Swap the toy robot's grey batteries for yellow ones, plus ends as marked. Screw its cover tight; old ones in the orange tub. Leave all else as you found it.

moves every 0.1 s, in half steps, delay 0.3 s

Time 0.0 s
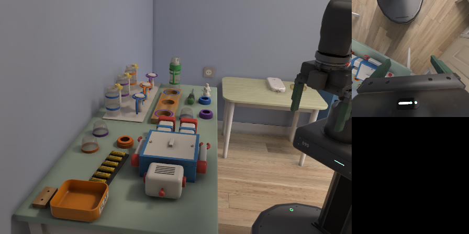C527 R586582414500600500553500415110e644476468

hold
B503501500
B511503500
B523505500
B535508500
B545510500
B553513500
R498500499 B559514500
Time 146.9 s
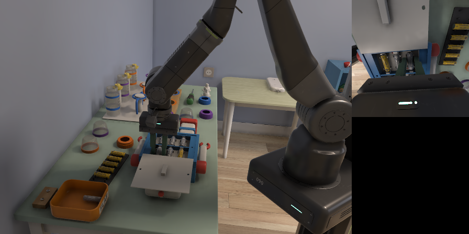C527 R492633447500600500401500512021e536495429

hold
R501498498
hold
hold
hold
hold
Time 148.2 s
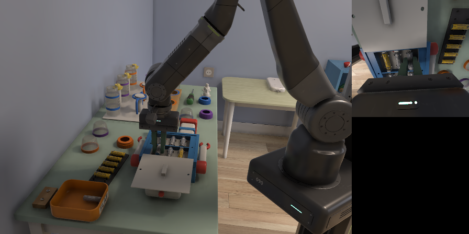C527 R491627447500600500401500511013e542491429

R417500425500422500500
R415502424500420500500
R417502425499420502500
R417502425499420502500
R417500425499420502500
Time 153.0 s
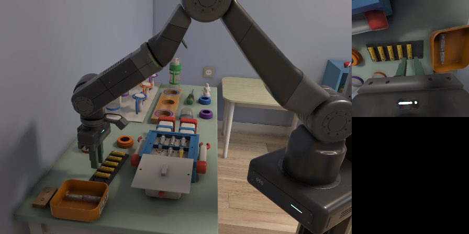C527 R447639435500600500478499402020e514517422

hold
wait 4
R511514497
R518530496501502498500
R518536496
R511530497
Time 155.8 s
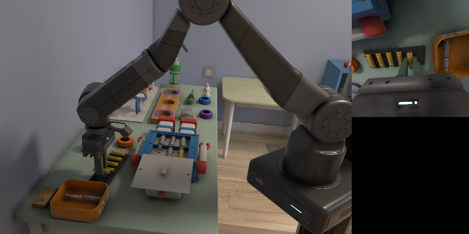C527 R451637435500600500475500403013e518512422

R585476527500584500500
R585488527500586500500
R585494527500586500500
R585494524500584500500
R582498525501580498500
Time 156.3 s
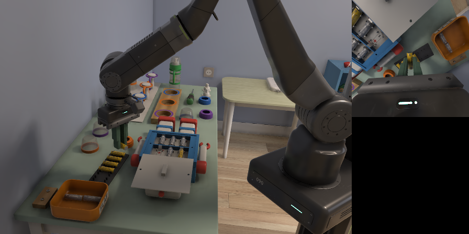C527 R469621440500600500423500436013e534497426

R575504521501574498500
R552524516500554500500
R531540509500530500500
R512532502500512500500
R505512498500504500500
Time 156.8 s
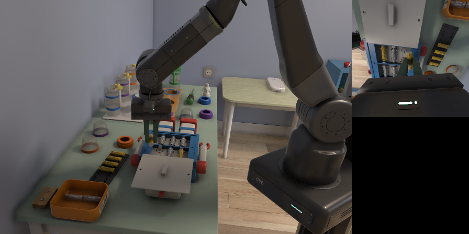C527 R489622447500600500400500503013e543491429

hold
hold
hold
hold
hold
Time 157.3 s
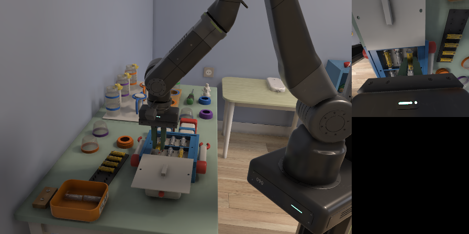C527 R492627447500600500401500512013e541492429

R500512500
R500526500
R500532500
R503526499
R503516499
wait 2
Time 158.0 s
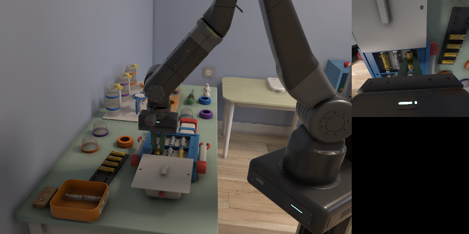C527 R491632447500600500401500512013e536495429

R500502500499500502510
R500500500499500502508
R500498500
hold
hold
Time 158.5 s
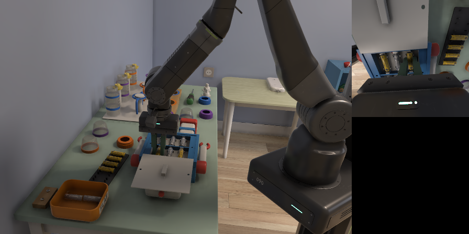C527 R491633447500600500401500512021e536495429

hold
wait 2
R504468502
R505442512
R508452545
R510480575
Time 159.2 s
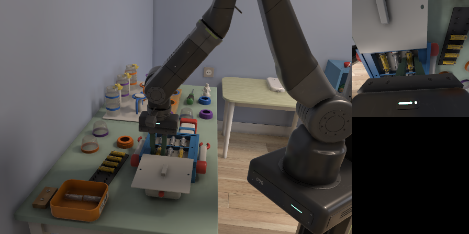C527 R491631448500600500401500512021e538494429

R510500580
R509506561
R506506532
hold
hold
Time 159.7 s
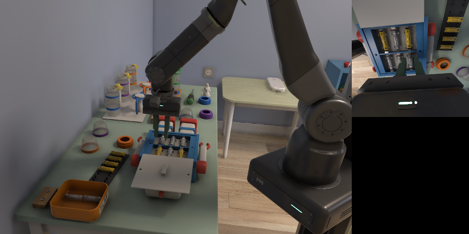C527 R493625463500600499401500512021e542492438

hold
hold
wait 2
R503514499
R504528500501500498500
R503534499
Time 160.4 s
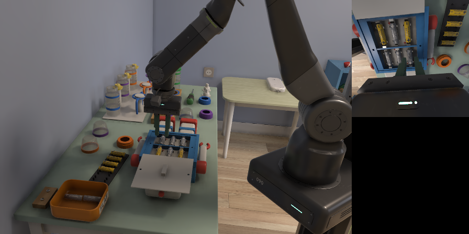C527 R493626465500600500401500512021e542492438

R501530498
R503516499
R503504499
hold
hold
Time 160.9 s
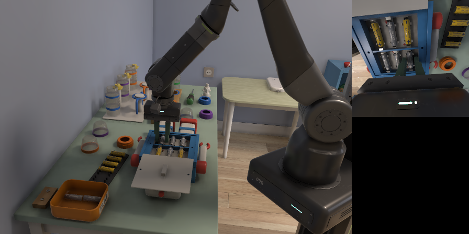C527 R493633465501600500401501512021e536496439

R501498498502500501479
hold
hold
hold
hold
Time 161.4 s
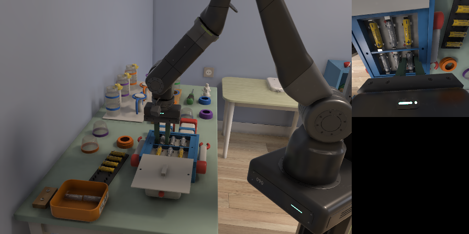C527 R494633464500600501401500512021e536496439

hold
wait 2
R502476501
R499452497500498500500
R489436483500486500500
R474440464500472500500
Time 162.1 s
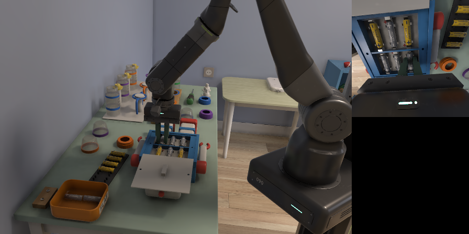C527 R493632465501600501401500512013e537495439

R447466436500452500500
R425490411498434499500
R416502397498424499500
R414502397499422502500
R416500397499422502500
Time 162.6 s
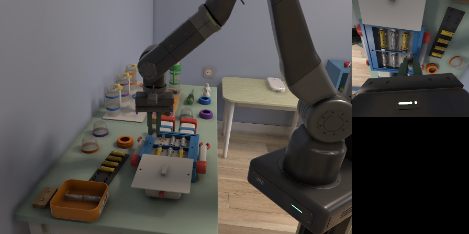C527 R483621452501600501402501478013e540493431

R416500397499422502500
R416502397499424502500
R418502398500424500500
R420508402500426500500
R427518410499432502500
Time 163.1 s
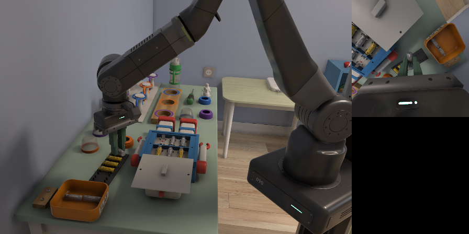C527 R459621425500600501441500419013e529502417

R449542437497452501500
R473558466497474501500
R490542488499490502500
R499514497
hold
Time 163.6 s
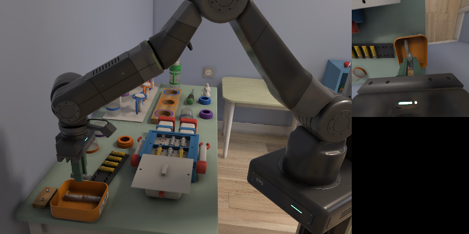C527 R443630405500600500488500401013e517515407

R504498500500500500500
R503498499
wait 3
R518512487
R534528475
R534542475
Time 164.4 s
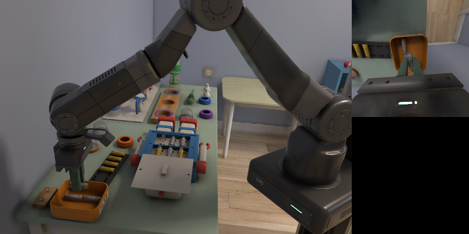C527 R443632405500600500490500401013e517517406

R522548484500502500500
R511548492
R505540496
R503522499
R502506501
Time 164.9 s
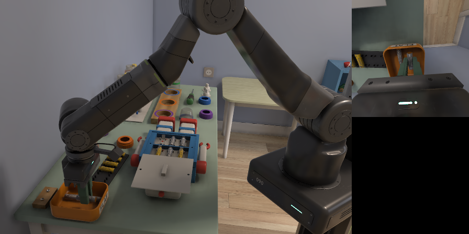C527 R448642400500600500489500401013e515520402

hold
hold
R503498499500500500510
R503498499500500500507
hold
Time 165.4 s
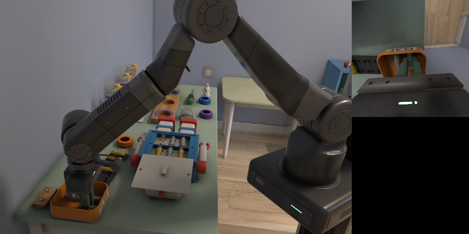C527 R449646400500600500489500401013e514521402

hold
hold
hold
hold
hold
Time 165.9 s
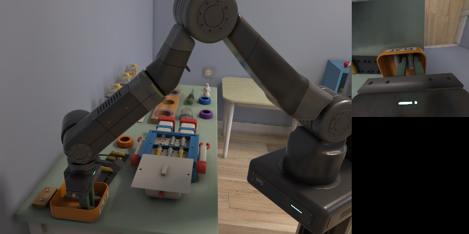C527 R449646400500600500489500401020e514521402

R502470501
R503442504
R503426524500502500500
R504432549500504500500
R502456582500506500500
R502486605500508500500
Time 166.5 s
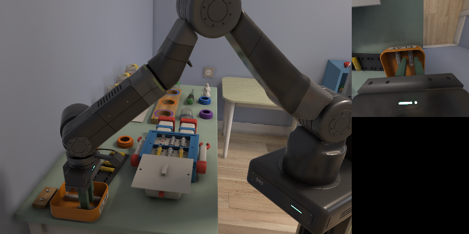C527 R449639401500600500489500401020e518516404

R502502616500510500500
R503502615500510500500
R504506606500508500500
R504514592501508498500
R503530560
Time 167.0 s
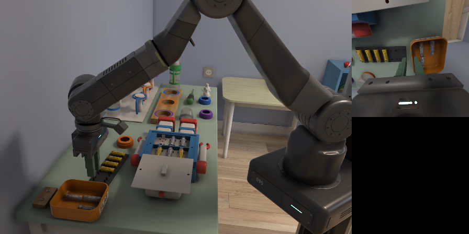C527 R449632425500600500482500402020e518512419

R503538529502502501500
R503528508
hold
hold
R503498499
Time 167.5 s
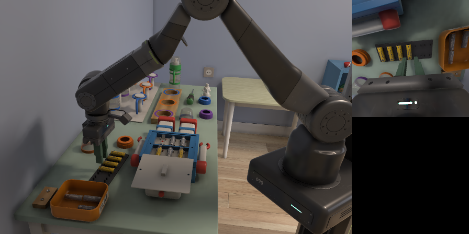C527 R449639442500600500477500403020e514516426

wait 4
R511514497500502500500
R519528494
R516534495
R510528498
R507518499
